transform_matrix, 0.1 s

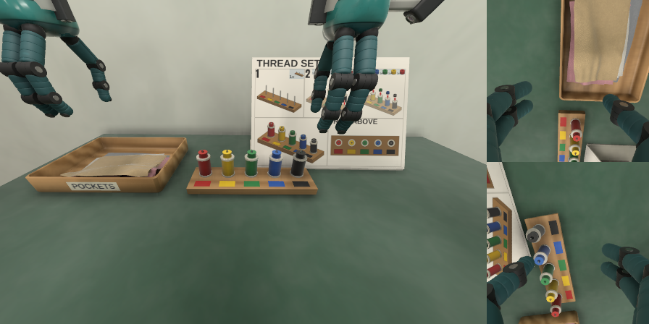R 454 -104 193, 1 1 -100, -100 8 -1, 75, tips 0 -47 146, 12 46 147, -12 46 147. L 476 296 203, 1 -1 -100, 100 4 1, 79, tips 0 49 146, 12 -48 147, -12 -48 147. Base. Head 3 32. Camera 198 5 258, 85 5 -53, 5 -100 0
right matrix: -0.075 -0.997 0.010 0.454 -0.997 0.075 0.013 -0.104 -0.014 -0.009 -1.000 0.193; gripper: 0.075; thumb: 0.000 -0.047 0.146; index: 0.012 0.046 0.147; middle: -0.012 0.046 0.147
left matrix: -0.040 0.999 0.007 0.476 0.999 0.040 -0.011 0.296 -0.012 0.007 -1.000 0.203; gripper: 0.079; thumb: 0.000 0.049 0.146; index: 0.012 -0.048 0.147; middle: -0.012 -0.048 0.147
base: 0.000 0.000 0.000
head: 0.054 0.560

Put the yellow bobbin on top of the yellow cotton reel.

right matrix: -0.119 -0.993 0.010 0.437 -0.993 0.119 0.012 -0.143 -0.014 -0.009 -1.000 0.202; gripper: 0.084; thumb: 0.000 -0.052 0.146; index: 0.012 0.051 0.147; middle: -0.012 0.052 0.147
left matrix: -0.040 0.999 0.008 0.476 0.999 0.040 -0.011 0.296 -0.011 0.008 -1.000 0.203; gripper: 0.080; thumb: 0.000 0.048 0.146; middle: -0.012 -0.048 0.146
